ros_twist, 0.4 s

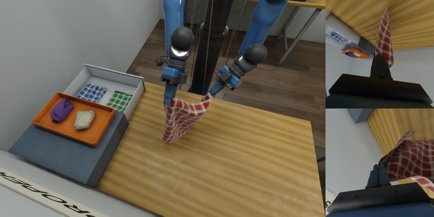R 583 -61 389, 67 1 -74, -71 29 -64, 6. L 435 83 315, 50 -52 -70, 66 75 -8, 2. Base. Camera 909 60 885, -49 -22 -84, -35 94 -4

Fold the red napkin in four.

right_twist: {linear: {x: -0.010, y: -0.028, z: -0.024}, angular: {x: -0.30, y: 0.08, z: 0.32}}
right_gripper: {position: 0.005}
left_twist: {linear: {x: -0.043, y: -0.035, z: 0.012}, angular: {x: -0.08, y: 0.28, z: -0.11}}
left_gripper: {position: 0.003}
cmd_vel: {linear: {x: 0.000, y: 0.000}, angular: {z: 0.000}}
